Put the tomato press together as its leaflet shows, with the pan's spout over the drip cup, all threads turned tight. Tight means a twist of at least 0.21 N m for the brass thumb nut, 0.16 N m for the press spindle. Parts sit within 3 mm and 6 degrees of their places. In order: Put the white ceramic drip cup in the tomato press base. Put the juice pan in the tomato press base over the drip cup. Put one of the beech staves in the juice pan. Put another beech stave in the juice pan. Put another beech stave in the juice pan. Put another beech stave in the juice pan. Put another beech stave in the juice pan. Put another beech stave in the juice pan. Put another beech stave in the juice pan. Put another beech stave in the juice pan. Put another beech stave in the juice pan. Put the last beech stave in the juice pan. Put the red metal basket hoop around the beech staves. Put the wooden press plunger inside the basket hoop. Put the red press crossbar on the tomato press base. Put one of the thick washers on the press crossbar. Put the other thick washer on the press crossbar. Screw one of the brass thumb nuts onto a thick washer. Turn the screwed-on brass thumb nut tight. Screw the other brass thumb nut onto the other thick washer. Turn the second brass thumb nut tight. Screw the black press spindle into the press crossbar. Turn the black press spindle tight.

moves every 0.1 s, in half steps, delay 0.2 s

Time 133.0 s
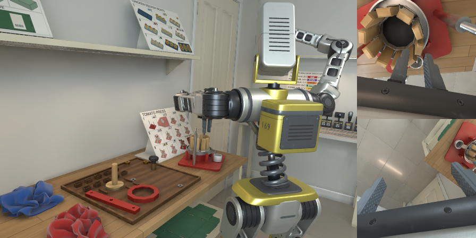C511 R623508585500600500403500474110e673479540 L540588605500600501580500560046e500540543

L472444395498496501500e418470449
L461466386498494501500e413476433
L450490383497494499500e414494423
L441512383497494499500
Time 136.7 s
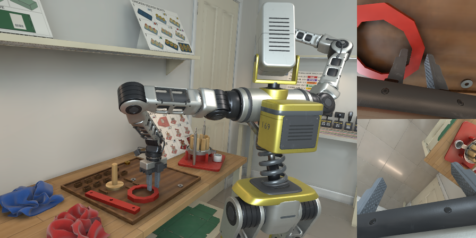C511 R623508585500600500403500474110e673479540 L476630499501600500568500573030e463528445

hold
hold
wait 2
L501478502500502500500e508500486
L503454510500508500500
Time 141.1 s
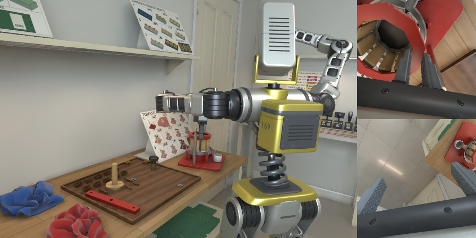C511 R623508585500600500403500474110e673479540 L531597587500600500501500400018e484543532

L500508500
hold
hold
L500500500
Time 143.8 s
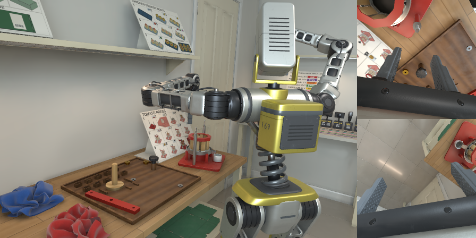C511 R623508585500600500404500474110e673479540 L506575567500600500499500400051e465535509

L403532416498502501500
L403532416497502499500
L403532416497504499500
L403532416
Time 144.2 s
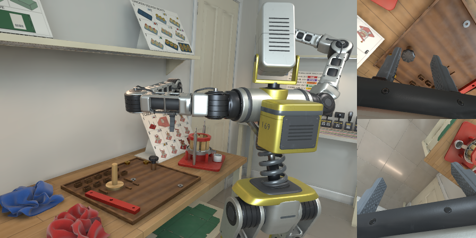C511 R623508585500600500403500474110e673479540 L487581551500600501497501400051e457537482

L403532416500502500500
L403532416500502500500
L403530416
L403530416498502501500e521488427
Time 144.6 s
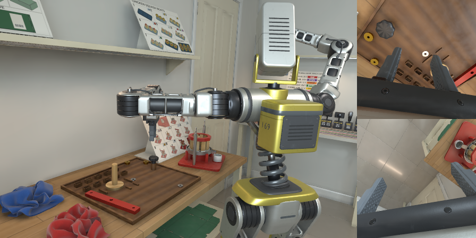C511 R623508585500600500403500474110e673479540 L462589530501600500495500400051e459534458

L404532418498504501500e522492440
L411532425e520490455
L426530435501502502500e513494471
L451528457
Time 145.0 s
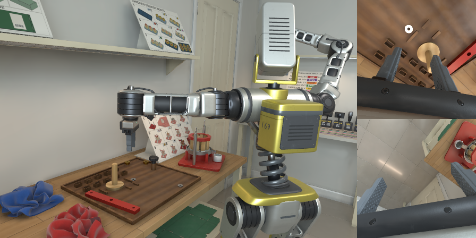C511 R623508585500600500404500474110e673479540 L444595514501600500493500400051e464532444

L472524477
L489514490
L496504498
L500500500
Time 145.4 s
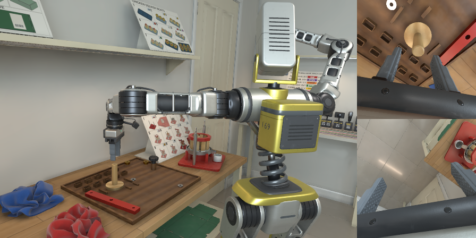C511 R623508585500600500403500474110e673479540 L434601506500600500492500400051e465531442

hold
L501502502500500500485
L500516500
L502530499
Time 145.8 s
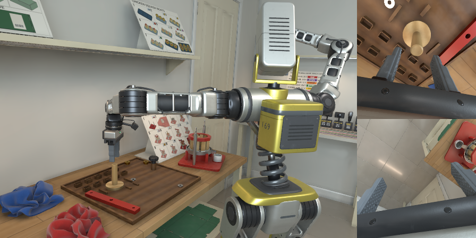C511 R623508585500600500403500474110e673479540 L434601506500600500492500400037e465531442

L502538499
L500538500
L500532500
L502524499
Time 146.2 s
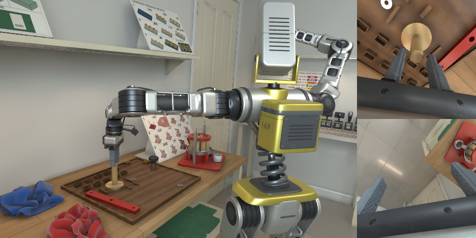C511 R623508585500600500403500474110e673479540 L434609506500600500493500400036e464531444

L500514500
L500506500
hold
hold
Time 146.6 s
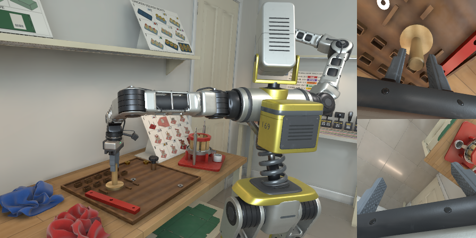C511 R623508585500600500403500474110e673479540 L434612506500600500493500400036e463532445

L500500500500500500477
hold
hold
hold
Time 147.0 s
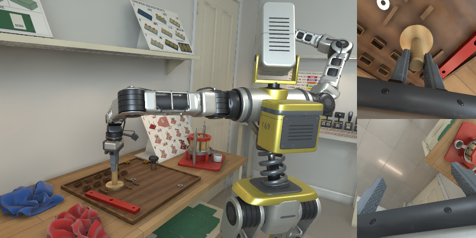C511 R623508585500600500403500474110e673479540 L434612506500600500492500400023e463532445

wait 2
L501480502
L506458510
L527446533
L548446557497502499500
L564450578
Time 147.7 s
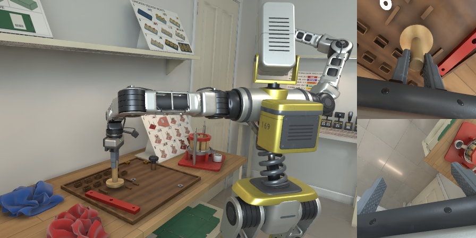C511 R623508585500600500403500474110e673479540 L437605509500600501493501400023e464531444

L574454591500502500500
L579456597
L579458597
L579458597
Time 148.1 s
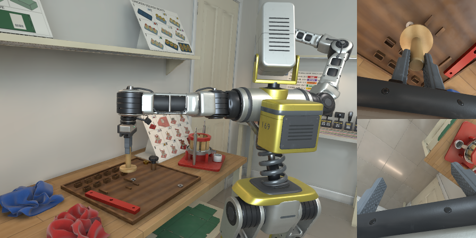C511 R623508585500600500403500474110e673479540 L452594528500600500491500400023e459534456

L579458597502502499500
L579458597e494502606
L578458595500502500500e505496614
L578456595e515492617
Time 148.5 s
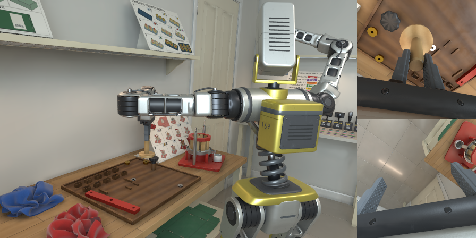C511 R623508585500600500403500474110e673479540 L468586546500600500490500400023e457537478

L581460596e525490616
L583462595502502499500
L588464592
L593470589500502500500
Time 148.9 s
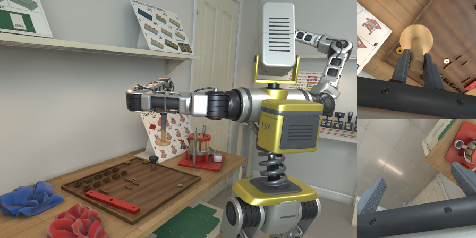C511 R623508585500600500404500474110e673479540 L486577567500600499489499401023e463535504

L597476587
L601484579
L605490574503502501500
L599500564
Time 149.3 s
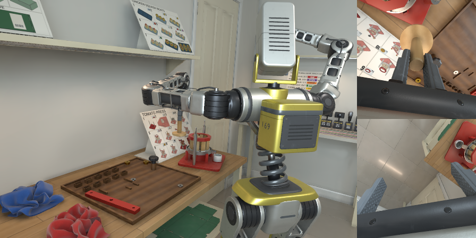C511 R623508585500600500403500474110e673479540 L507571586500600499488499401023e478532527

L588508552502502499500
L563516535
L537520519
L515514510
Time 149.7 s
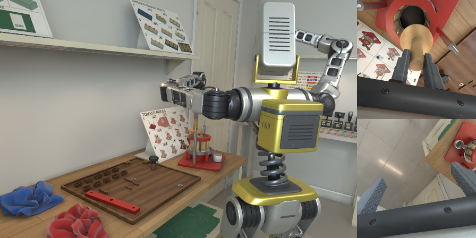C511 R623508585500600500403500474110e673479540 L528571599500600499487499401023e493531539

hold
hold
L499518498
L498538497
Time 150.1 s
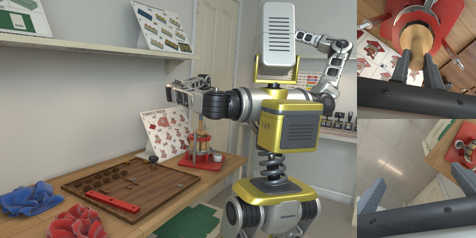C511 R623508585500600500404500474110e673479540 L531574601500600500487500401023e495532540

L499550498
L500554500
L500556500
L499556498
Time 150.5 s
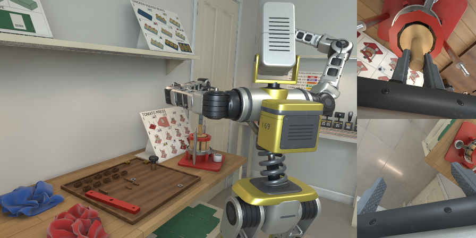C511 R623508585500600500403500474110e673479540 L531584601500600500487500401023e494537539

L499544498
L500532500
L500526500
L500524500
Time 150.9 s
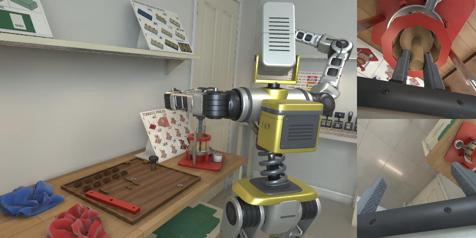C511 R623508585500600500403500474110e673479540 L531593600500600500487500401023e493541539

L500522500
L500520500
L500512500
hold
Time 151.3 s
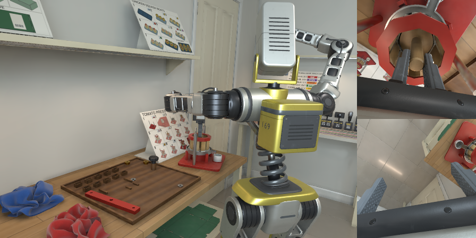C511 R623508585500600500403500474110e673479540 L531598600500600500487500401023e494544539

hold
L500502500500500500511
hold
hold
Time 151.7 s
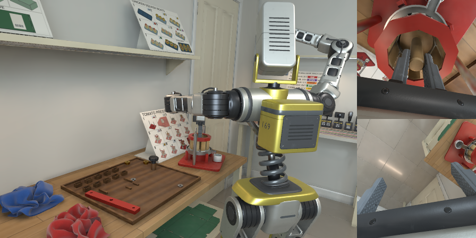C511 R623508585500600500403500474110e673479540 L531599600500600500487500401023e494544539

hold
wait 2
L500498500
L500480500
L498458501
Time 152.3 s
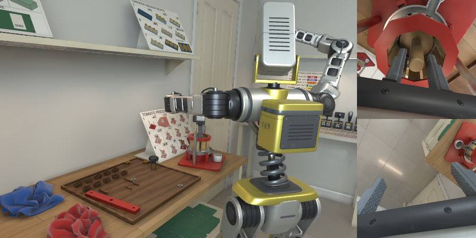C511 R623508585500600500403500474110e673479540 L531599600500600500487500401034e494544539

L491438493
L482430483500502500524
L460440465500504500500
L437456447498506501500
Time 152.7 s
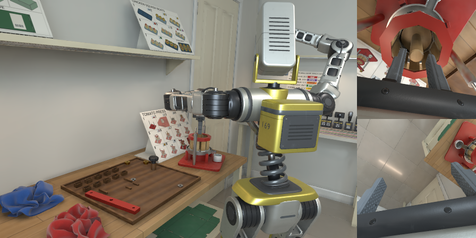C511 R623508585500600500403500474110e673479540 L529587599500600500486500401055e491538537

L418474430498506501500
L412488420499508498500
L412502413499508498500
L416512408498508501500
